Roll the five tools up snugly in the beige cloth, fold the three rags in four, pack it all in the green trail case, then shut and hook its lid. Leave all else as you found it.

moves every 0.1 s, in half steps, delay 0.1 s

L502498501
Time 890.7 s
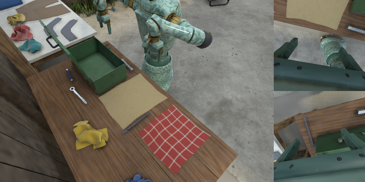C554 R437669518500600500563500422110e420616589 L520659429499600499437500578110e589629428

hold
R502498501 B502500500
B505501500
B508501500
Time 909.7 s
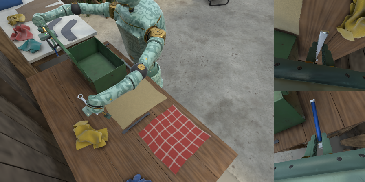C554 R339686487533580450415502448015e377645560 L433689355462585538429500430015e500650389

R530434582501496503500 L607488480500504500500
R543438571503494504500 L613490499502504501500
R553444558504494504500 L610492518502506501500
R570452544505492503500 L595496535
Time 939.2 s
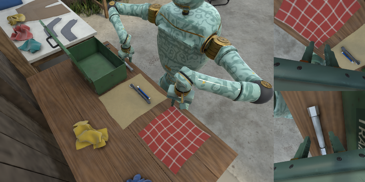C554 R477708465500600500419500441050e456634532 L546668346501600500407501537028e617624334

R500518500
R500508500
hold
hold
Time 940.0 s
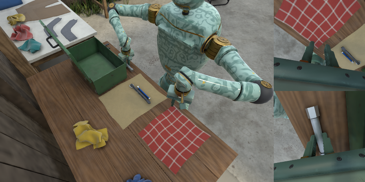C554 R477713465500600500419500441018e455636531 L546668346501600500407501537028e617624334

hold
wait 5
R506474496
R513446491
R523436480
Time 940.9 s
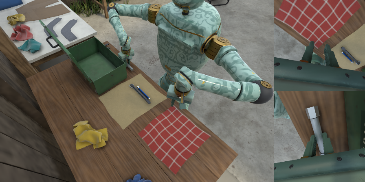C554 R478709465500600500419500441018e455635531 L546668346501600500407501537028e617624334

R529440470
R537454454
R544468439500498500500
R552478428
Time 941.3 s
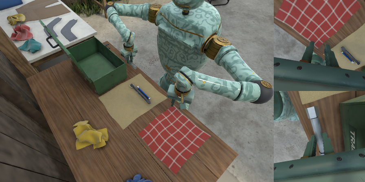C554 R485698457500600500419500441018e453630523 L546668346501600500407501537028e617624334

R557482419498498499500
R559484415498498499500
R557488414
R551492416497498501500
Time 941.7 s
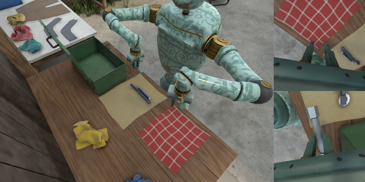C554 R497694440500600501420500440018e451630499 L546668346501600500407501537028e617624334

R543496419
R526498414498498499500
R509502408
R493504400
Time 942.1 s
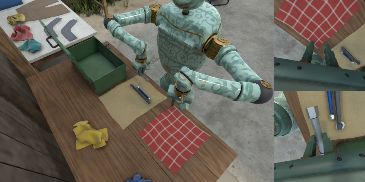C554 R505694421500600500421500439018e456630478 L546668346501600500407501537028e617624334

R480506398
R474510406497498501500
R473516421
R476532441
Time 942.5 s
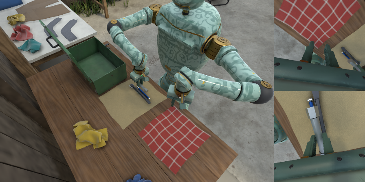C554 R501696401501600501421501438018e463631464 L546668346501600500407501537028e617624334

R480548456
R483552471
R486546484
R492528494
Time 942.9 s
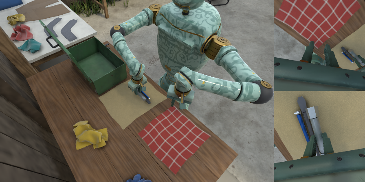C554 R498706392501600500421501438018e468636457 L546668346501600500407501537028e617624334

R496508498499500502500
R499500502
hold
hold
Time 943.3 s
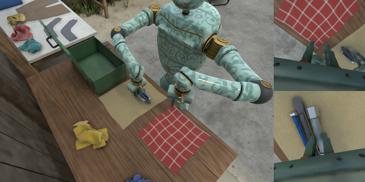C554 R498708392500600500421500438018e468638457 L546668346501600500407501537028e617624334

hold
R500500500
R500504500
R499508502
R499508502
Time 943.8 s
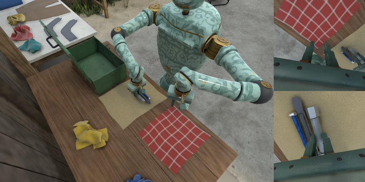C554 R497709391500600500421500438018e469638457 L546668346501600500407501537028e617624334

R502508501
R502510501
R500510500
R500508500
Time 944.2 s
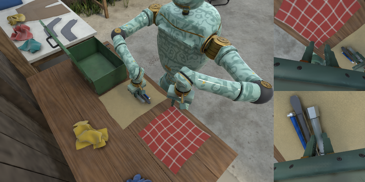C554 R497711392500600500421500438018e469640457 L546668346501600500407501537028e617624334

R502506501
R501504503
hold
R502498501
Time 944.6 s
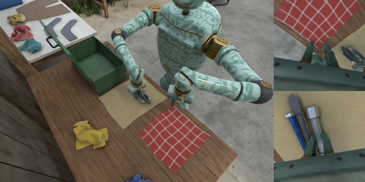C554 R497713392500600499421500438018e469641457 L546668346501600500407501537028e617624334

hold
hold
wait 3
R498498499500500500510
R498498499500500500506
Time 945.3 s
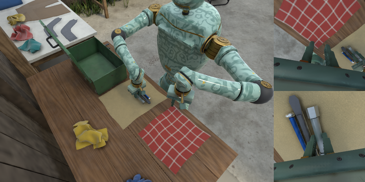C554 R497713392500600500421500438018e469641457 L546668346501600500407501537028e617624334

hold
hold
hold
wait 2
R500474500
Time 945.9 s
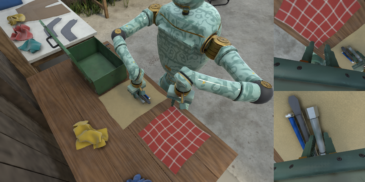C554 R497712391500600500421500438024e469641457 L546668346501600500407501537028e617624334

R499448502
R501430507500502500500
R502424519501506498500
R502422541501508498500
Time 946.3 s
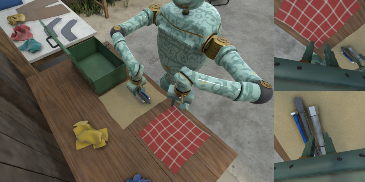C554 R497703392500600500421500439024e468635458 L546668346501600500407501537028e617624334

R501428564502510501500
R499436582502510501500
R497444590503510499504
R492454590501512498500
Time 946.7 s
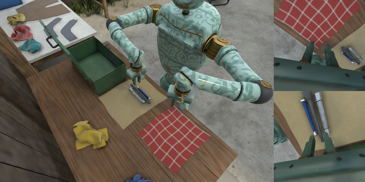C554 R497688404500600500417499444024e461625467 L546668346501600500407501537028e617624334

R488462586501516498500
R484466588503518499500
R483468590503520499500
R480472593503520499500
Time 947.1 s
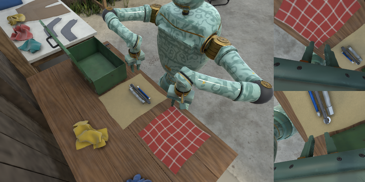C554 R494679423500600499412500453028e455620484 L546668346501600500407501537028e617624334

R476476596503520499500
R470480595502520501500
R465484592502520501500
R458490587503522499500
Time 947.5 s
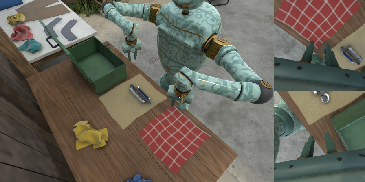C554 R489674442500600500406500467028e452619505 L546668346501600500407501537028e617624334

R452496581503524499500
R448498577502526501500
R445500578502530501500
R443500577500532500500
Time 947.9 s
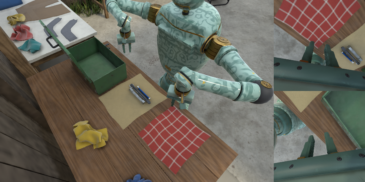C554 R479672460500600500401500484028e455620529 L546668346501600500407501537028e617624334

R442500578501532498500
R442500578503532499500
R441500577502532501500
R440500579502532501500
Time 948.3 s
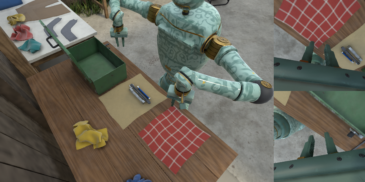C554 R467672476501600500400501507028e464625549 L546668346501600500407501537028e617624334

R440502579502532501500
R440502579502532501500
R441500577502532501500
R441500577502532501500
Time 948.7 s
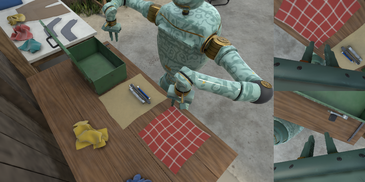C554 R454672492501600499405501530028e474629561 L546668346501600500407501537028e617624334

R440502575504534502500
R437504576504534502500
R434508577502532501500
R429518578502532501500
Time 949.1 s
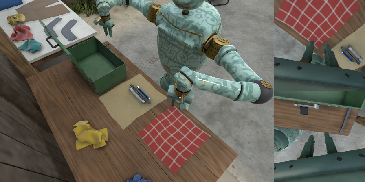C554 R441673508501600500415501552028e481632567 L546668346501600500407501537028e617624334

R424528578502534501500
R431536566502534501500e498506499
R442544552502532501500e494506495
R461554532501524503500e494506495
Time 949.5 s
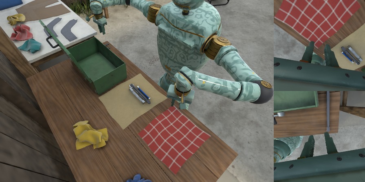C554 R426678523501600499430501571028e482633568 L546668346501600500407501537028e617624334

R479562514501514503500
R488572505
R492578503
R495570502
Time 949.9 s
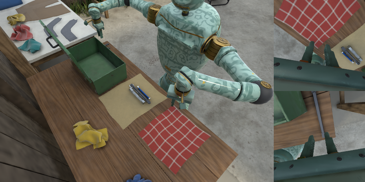C554 R420691527501600500439501579028e481634567 L546668346501600500407501537028e617624334

R497556501
R499532502
hold
hold
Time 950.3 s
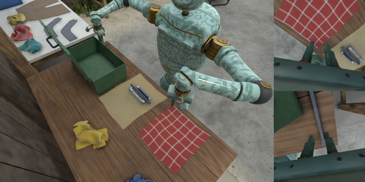C554 R420703527501600500439500579028e479634566 L546668346501600500407501537028e617624334

hold
R500500500
hold
R500506500
R499518502
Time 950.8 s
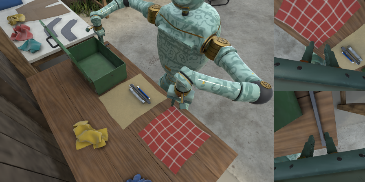C554 R420703527500600500439500579028e479634566 L546668346501600500407501537028e617624334

R499528502
R499530502502502501500
R499528502
R497528501
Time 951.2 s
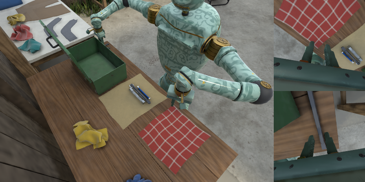C554 R419708527500600500439500579028e478634565 L546668346501600500407501537028e617624334

R499522502
hold
R500502500
hold
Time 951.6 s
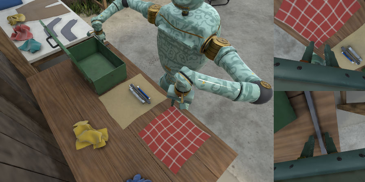C554 R419713528500600501439500580028e477635564 L546668346501600500407501537028e617624334

hold
R502500501
R502504501
R500508500
R500510500497500501500
